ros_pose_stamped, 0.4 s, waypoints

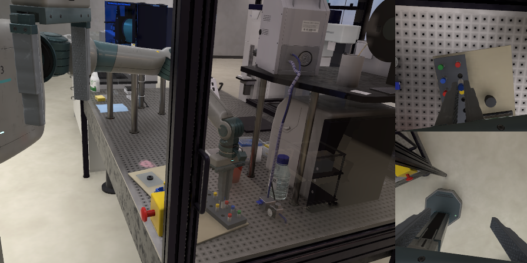R 358 -220 1446, 0 0 -100, 0 -100 0, 128. L 612 394 967, 1 0 -100, -74 -67 -1, 12. Base. Camera 623 -692 1597, -11 93 -34, 99 14 7
right_pose: {position: {x: 0.3584, y: -0.2198, z: 1.4456}, orientation: {x: 1.000, y: 0.000, z: -0.001, w: 0.000}}
right_gripper: {position: 0.1280}
left_pose: {position: {x: 0.6121, y: 0.3935, z: 0.9669}, orientation: {x: -0.915, y: 0.404, z: -0.004, w: 0.002}}
left_gripper: {position: 0.0122}
base: {forward: 0.0000, left: 0.0000, turn_left: 0.000}

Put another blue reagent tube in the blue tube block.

right_pose: {position: {x: 0.3581, y: -0.2191, z: 1.4461}, orientation: {x: 1.000, y: 0.000, z: -0.001, w: 0.000}}
left_pose: {position: {x: 0.4746, y: 0.4487, z: 1.0035}, orientation: {x: -0.915, y: 0.404, z: -0.002, w: -0.001}}
left_gripper: {position: 0.0002}
base: {forward: -0.0003, left: 0.0000, turn_left: 0.000}
